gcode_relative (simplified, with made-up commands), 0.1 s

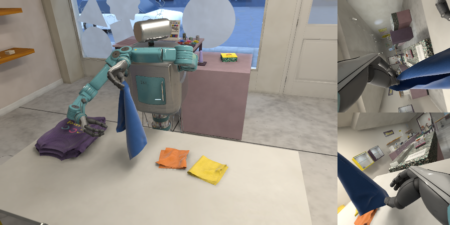R 605 -64 977, -23 94 -25, 97 23 0, 32, tips 15 23 124, 21 71 125, 4 71 125. L 599 75 1217, 57 68 -46, -81 55 -19, 0, tips 13 -43 125, 22 -48 125, 4 -48 126. Base. Camera 1458 607 1618, -82 -31 -48, -33 94 -4

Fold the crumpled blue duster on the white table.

T1 G91 G1 X0.2 Y2.8 Z1.2 A0.0 B0.0 C1.0 S32.6
T2 G91 G1 X0.4 Y0.4 Z0.2 A0.0 B0.0 C-1.9 S0.0
